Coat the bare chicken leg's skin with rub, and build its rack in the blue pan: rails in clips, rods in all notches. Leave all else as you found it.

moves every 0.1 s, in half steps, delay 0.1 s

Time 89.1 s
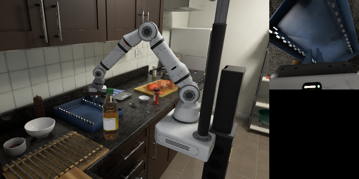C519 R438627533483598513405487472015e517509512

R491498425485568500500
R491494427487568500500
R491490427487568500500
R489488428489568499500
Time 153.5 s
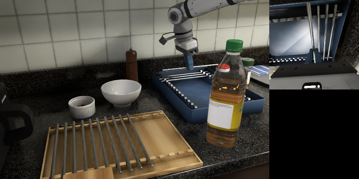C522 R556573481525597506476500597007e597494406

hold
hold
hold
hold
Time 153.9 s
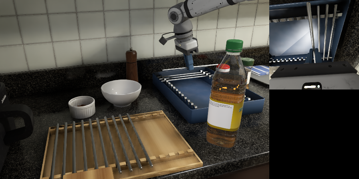C522 R556573481525597506476500597007e597494406

hold
R501524498
R501550498
R500558500
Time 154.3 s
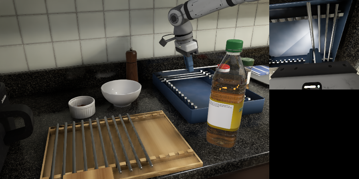C522 R556579481525597506476500597007e597496407

R500546500
R501534498
R501526498
R500514500
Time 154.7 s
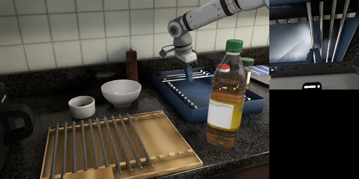C522 R556587480525597506476500597007e596499408

hold
R500500500
hold
hold
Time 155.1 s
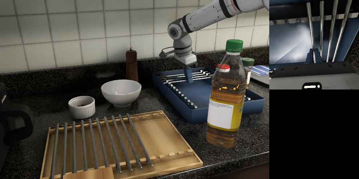C522 R556588481525597506476500597007e596500408

hold
hold
R500500500500500500510
R500500500500500500507
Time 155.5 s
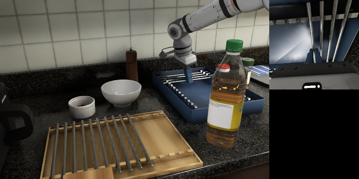C522 R556588481525597506476500597007e596500408

hold
hold
R499490497
R498458496500502500500
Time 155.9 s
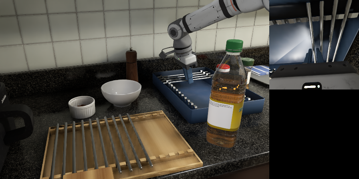C522 R556588481525597506476500597014e596500408

R491430485502508501500
R463442446504526505500
R437472404506544509500
R423494386508554510500
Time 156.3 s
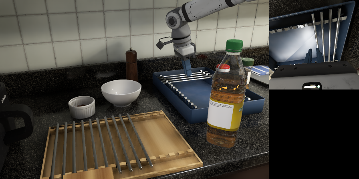C522 R551577473524597505489497599014e596493404

R422502383507556511500
R425504382505556510500
R425504382505554510500
R428502382505554510500
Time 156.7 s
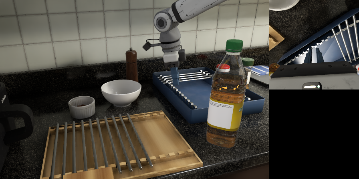C522 R532577445517599502534492594014e589483389

R431498379505556510500
R434496379505556510500
R435496377505556510500
R435496377503556511500
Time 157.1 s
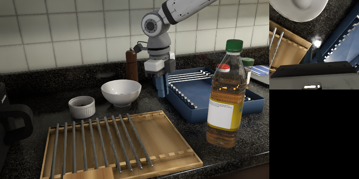C522 R520577422511599502565491575014e585479379

R434498379503556511500
R434498379501554510500
R439500382499552509500
R448498402499544509500
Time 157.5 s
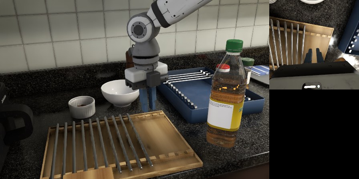C522 R506577396504600501590496543014e581476366

R462498429500534507500
R480498464500518504500
R495500490
R500500500
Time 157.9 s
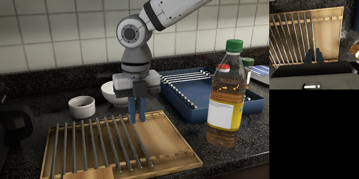C522 R499576383500600501597500524014e578475358

hold
hold
hold
hold
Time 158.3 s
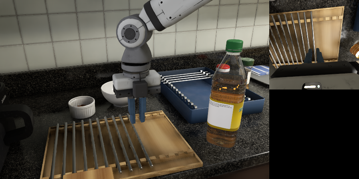C522 R499576383500600500597500524014e578476358

hold
hold
hold
hold
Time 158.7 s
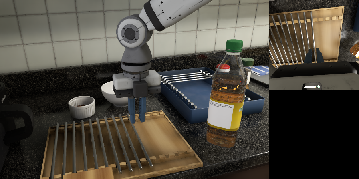C522 R499576383500600500597500524014e578476358

hold
hold
hold
hold
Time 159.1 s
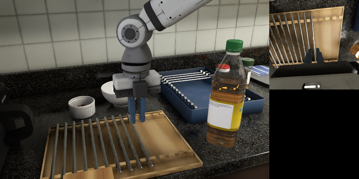C522 R499576383500600500597500524014e578476358

hold
hold
hold
hold
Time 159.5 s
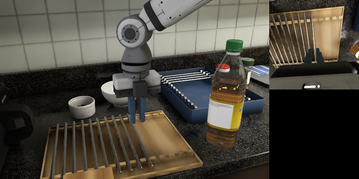C522 R499576383500600500597500524014e578476358

hold
hold
hold
hold
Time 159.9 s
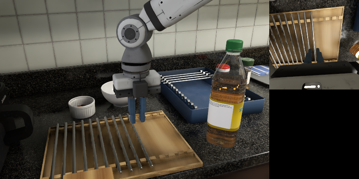C522 R499576383500600500597500524014e578476358

hold
hold
hold
hold
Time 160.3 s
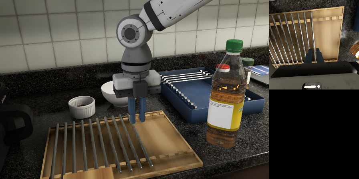C522 R499576383500600500597500524014e578476358

hold
hold
hold
hold
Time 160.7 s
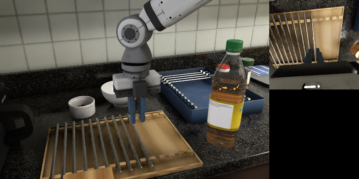C522 R499576383500600500597500524014e578476358

hold
R500504500
R500526500
R502550501
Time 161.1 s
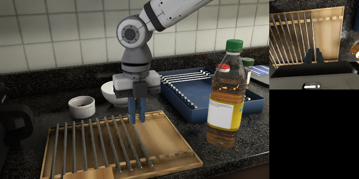C522 R499578383500600500597500524014e577476358

R502556501
R500546500
R501536498
R501526498
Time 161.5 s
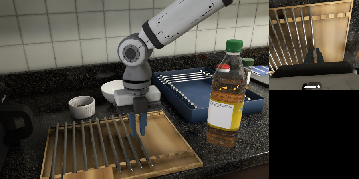C522 R499588383500600500597500524014e575480359

R500516500
hold
hold
R500498500500500500486
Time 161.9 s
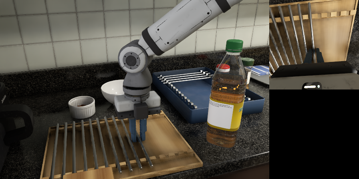C522 R499591383500600500597500524014e574482360

hold
hold
hold
hold
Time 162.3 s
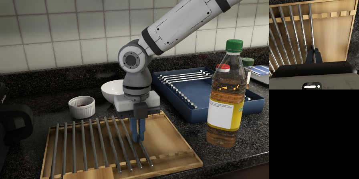C522 R499591383500600500597500524007e574482360

hold
hold
hold
hold
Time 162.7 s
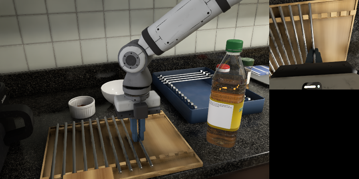C522 R499591383500600500597500524007e574482360

hold
hold
hold
hold
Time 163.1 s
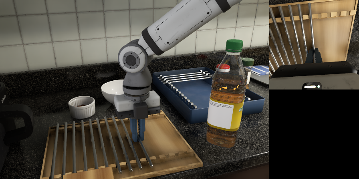C522 R499591383500600500597500524007e574482360

hold
hold
R502460501
R507424507500496500500
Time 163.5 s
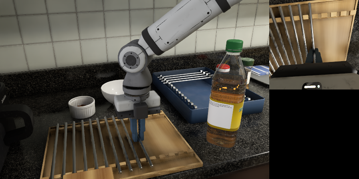C522 R499589383501600500597499524007e575481359

R534412540505476503500
R561428576512454503500
R574450600515442502500
R578470610514440500500
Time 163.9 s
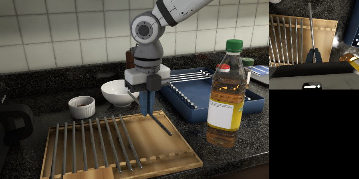C522 R508574394498600505589500546007e583471361

R575486615514444497500
R572498618512446496500
R570504619513446494500
R571504620513448494500
